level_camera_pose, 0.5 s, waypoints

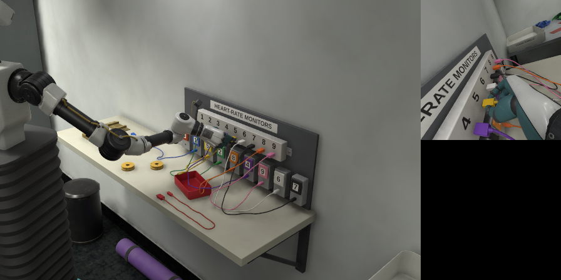R 94 768 1752, 71 45 55, 60 3 -80, 3, tips 12 36 123, 15 63 125, 7 45 62, -10 42 56, -22 42 51. Base. Camera 1829, 0 41 91, 100 -1 0
R524692688571545555560503420003t500500500i500500500m500500500r500500500l500500500 B500500500

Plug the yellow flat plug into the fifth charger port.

R525692689571545555560503420000t508530486i506469486
